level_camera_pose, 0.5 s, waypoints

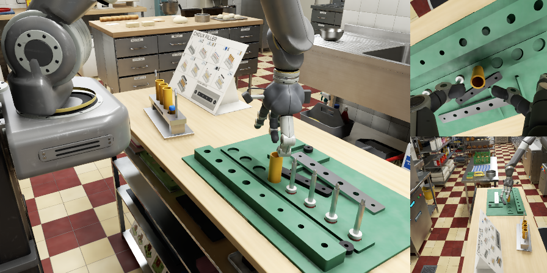R 189 419 807, -1 100 0, -5 0 100, 47, tips 0 -36 158, 30 121 160, 0 34 160, -30 124 157. Base. Camera 1375, 0 44 90, 100 0 0
R547605452499600500495500600047t500500500i500500500m500500500r500500500 B500500500

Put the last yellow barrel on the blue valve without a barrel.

R547606452500600500495500600047i500504496
